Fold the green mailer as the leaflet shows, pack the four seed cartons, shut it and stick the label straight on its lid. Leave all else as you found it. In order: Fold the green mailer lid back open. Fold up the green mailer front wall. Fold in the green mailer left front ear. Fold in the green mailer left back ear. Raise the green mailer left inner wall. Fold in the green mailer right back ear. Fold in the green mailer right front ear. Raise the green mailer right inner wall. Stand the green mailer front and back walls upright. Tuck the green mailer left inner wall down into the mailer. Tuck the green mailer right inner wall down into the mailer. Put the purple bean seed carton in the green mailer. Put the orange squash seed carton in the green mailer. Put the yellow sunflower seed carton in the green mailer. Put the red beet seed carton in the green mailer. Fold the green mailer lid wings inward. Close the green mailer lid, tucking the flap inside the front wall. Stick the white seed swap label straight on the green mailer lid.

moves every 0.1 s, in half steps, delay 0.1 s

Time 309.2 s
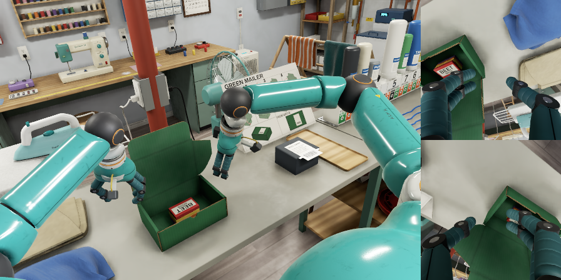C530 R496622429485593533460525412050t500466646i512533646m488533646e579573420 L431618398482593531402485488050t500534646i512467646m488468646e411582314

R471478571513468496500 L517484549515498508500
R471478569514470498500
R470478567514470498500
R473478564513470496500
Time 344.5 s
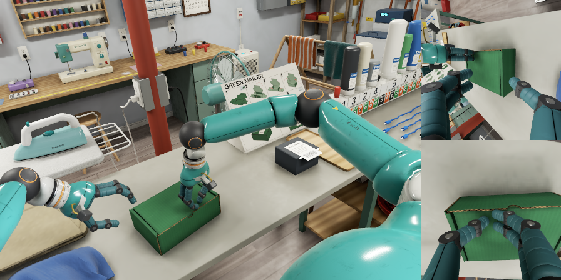C530 R473647418491599510425500434005t500488645i512510646m488510647e553579416 L429627391560571536439571463059t500539646i512463647m488462646e403589296

R500472500t500489500i500521501 L500500500500494500500t500488500i500512500m500512500
R500464500i500508500 L500500500500492500500t500488500i500512500m500512500
R502456501501502502500i500498499 L500500500500490500500t500488500i500512500m500512500
R504444505499506504500e512468497 L499500498500492500500t500488500i500512500m500512500
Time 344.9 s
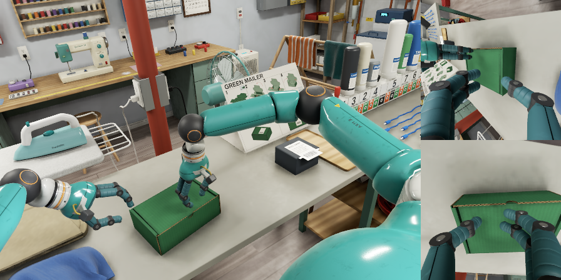C530 R473641418491599511424500434032t500476645i512528648m488522647e553577416 L429627391558571540441571460030t500524646i512477647m488477647e403589294

R512448511498512509500i500496499 L500500500500492500500t500494500i500505500m500505500
R518472518499520517500 L502500499500492500500t500493497i500506498m500506498
R524494524498526521500 L502500499500492500500t500496500i500504500m500503500
R524498526498528521500i500499500 L500500500500492500500t500495499i500504499m500504499
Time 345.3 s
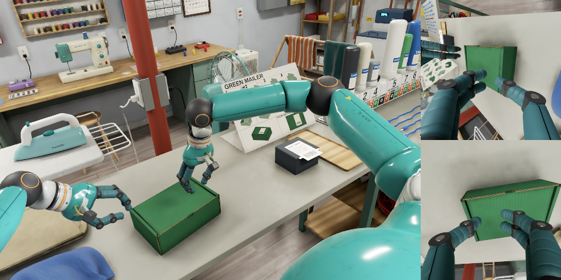C530 R476632421483598511418492444031t500476645i512524647m488523647e559572416 L429627391556571543444571457011t500514644i512486646m488486646e403588292

R524498524498528521500 L500500500500492500500t500488495i500509497m500509497
R524498524496528522500 L499500498500492500500t500499500i500501500m500501500
R524498524496528522500 L500500500500492500500t500495498i500505499m500504499
R524500526498528521500 L500500500500492500500t500506503i500498502m500498502
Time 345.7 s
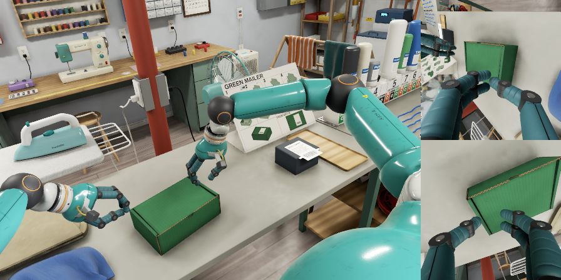C530 R481631427469594514410476463030t500476645i512523647m488523647e572573419 L429627391553571547447570453000t500507643i512491645m488491645e402587290

R524498524498526521500 L500500500500492500500t500500501i500501500m500501500e500492492
R524498524498526521500 L501500498500492500500t500505502i500497501m500498501e500490492
R524498524499528523500 L502498499499492498500m500499501e500494492
R524500524499528523500 L500500500500492500500t500503501i500498501e500494492
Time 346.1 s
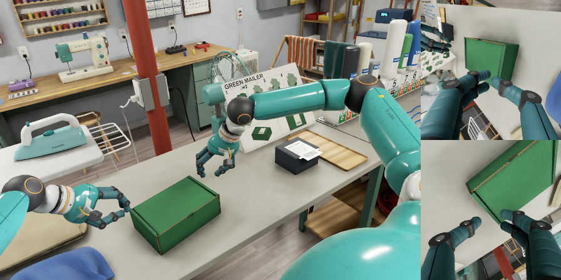C530 R486631433457588521410460482030t500476645i512523647m488523647e584574420 L429627391550571550450571450002t500510645i512491646m488490646e402586288

R524500524498528521500e546500495 L500500500500492500500
R524498524498528521500 L500500500500492500500
R524498524498528521500 L500500500500494500500
R522500525498526521500 L500502500500496500500
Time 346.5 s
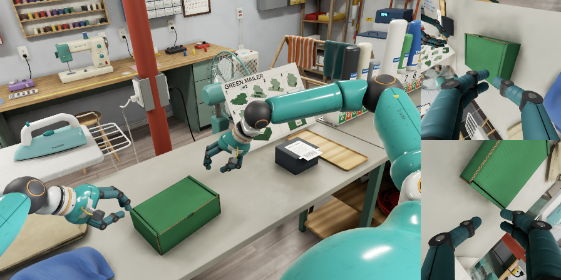C530 R491630438448580529416445502030t500476645i512523647m488523647e595575419 L429626391547571553453571447005t500512645i512489647m488489647e402584286

R522498525498526521500 L500500500
R522498525498528521500
R522498525498528521500
R522498525499528523500
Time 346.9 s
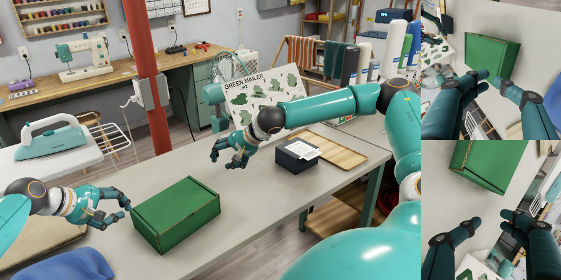C530 R495629444443572539428433519030t500476645i512523647m488523647e603578418 L429627391546571553453571447005t500512645i512489647m488489647e402584285

R524500524499528523500
R524498524498528521500
R522498525498528521500
R521498523498528521500
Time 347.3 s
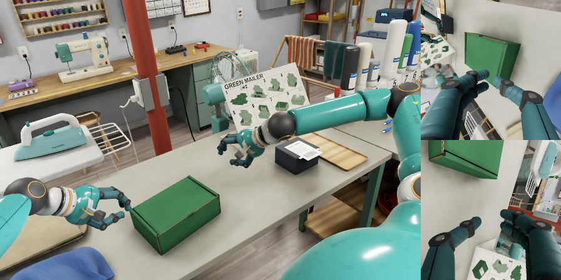C530 R500629450441562551447422533030t500476645i512523647m488523647e609581417 L429627391546571553453571447005t500512645i512489647m488489647e402584285

R516500518499522517500
hold
R502500501499502502500
hold
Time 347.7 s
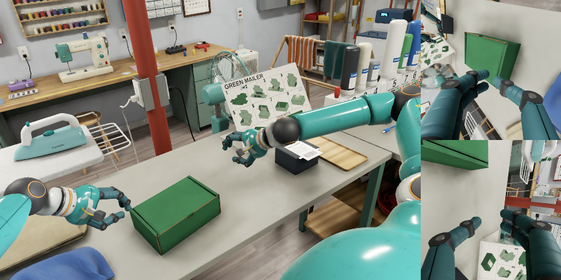C530 R503629453441557557459418540030t500476645i512523647m488523647e612583416 L429627391546571553453571447005t500512645i512489647m488489647e402584285

R500500500
B498498498
B493492490
B487485480
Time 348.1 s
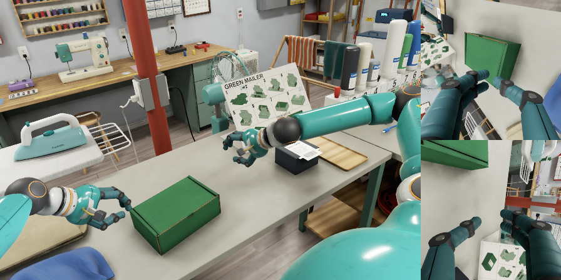C530 R504629453442557557459418541030t500476645i512523647m488523647e612583416 L430627391547571553453571447005t500512645i512489647m488489647e403584285

B480478470
B475472464
B473470461
B473471461
